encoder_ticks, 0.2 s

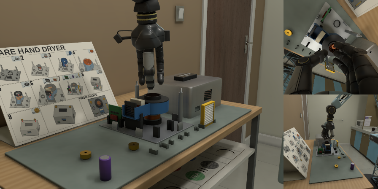R joints -3 26 -1 109 -12 42 57, 689 -9 162, 6 -14 -99, 69 -71 14, 16, tips 0 -21 176, 30 19 178, 0 19 178, -30 19 178. Torso joints 522. Camera 14 625 339, 73 -64 -24, -66 -75 -1
2012,2344,2042,3290,1917,2530,2697,16,0,-21,176,30,19,178,0,19,178,-30,19,178,522

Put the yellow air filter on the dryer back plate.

2083,2298,2075,3349,1897,2506,2508,16,0,-21,176,30,19,178,0,19,177,-30,19,178,522
